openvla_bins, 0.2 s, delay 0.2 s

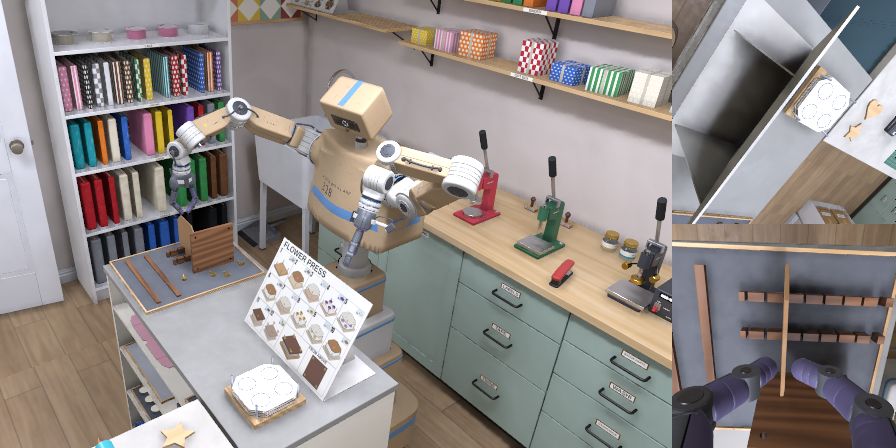R -542 -51 2075, -5 88 48, 80 -25 55, 10, tips 0 -13 146, 0 13 147. L 37 99 1592, -33 93 15, -14 11 -98, 126, tips 0 96 131, 0 -96 132. Base. Camera 2031, 5 -88 -48

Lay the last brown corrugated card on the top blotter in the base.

127 140 134 128 128 128 19 128 128 128 128 128 128 128 128 128 128 128 128 255 128 128 128 128 128 128 128 128 128
